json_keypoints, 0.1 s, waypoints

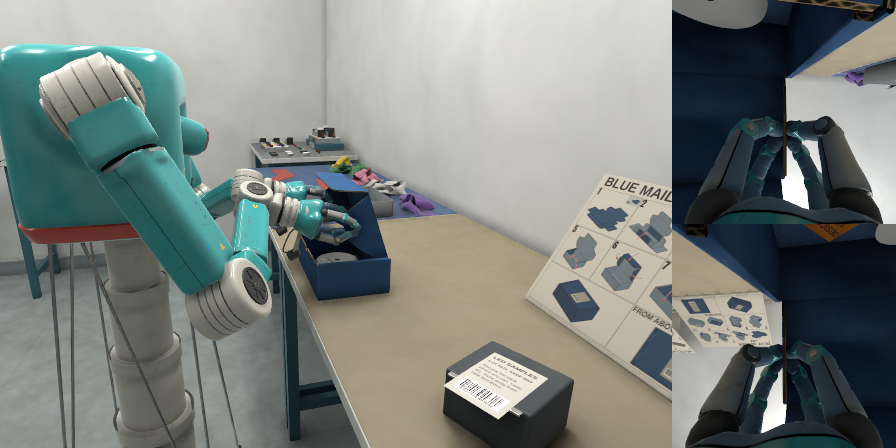R 446 -92 948, 95 -11 -30, 30 64 70, 1, tips 0 -7 122, 8 0 122, 0 8 122, -8 0 123. L 450 113 947, 95 6 -29, -26 67 -70, 3, tips 0 9 119, 7 0 119, 0 -8 118, -9 0 119. Base. Camera 166 -933 1229, 26 92 -29, 96 -28 0
{"right": {"points": [332.3, -78.7, 984.2, 442.8, -99.4, 940.8, 449.2, -85.6, 955.9], "thumb": [0.0, -7.3, 122.2], "index": [7.7, 0.0, 122.2], "middle": [0.0, 7.5, 122.2], "ring": [-7.7, 0.0, 122.6]}, "left": {"points": [336.0, 106.2, 982.3, 447.5, 121.2, 938.9, 453.5, 105.7, 955.3], "thumb": [0.0, 9.2, 119.3], "index": [7.4, 0.0, 118.6], "middle": [0.0, -7.6, 118.5], "ring": [-9.5, 0.0, 119.4]}, "base": [0.0, 0.0, 0.000]}

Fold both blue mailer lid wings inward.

{"right": {"points": [309.2, -84.2, 927.0, 428.2, -99.3, 916.4, 429.5, -85.7, 931.0], "thumb": [0.0, 6.8, 113.1], "index": [-13.8, 0.0, 107.3], "middle": [0.0, -14.1, 107.4], "ring": [14.8, 0.0, 106.9]}, "left": {"points": [314.4, 115.0, 923.3, 434.2, 122.5, 912.8, 434.6, 108.6, 927.2], "thumb": [0.0, 2.3, 115.2], "index": [-5.4, 0.0, 110.7], "middle": [0.0, 5.3, 110.5], "ring": [4.6, 0.0, 110.2]}, "base": [0.0, 0.0, -0.001]}
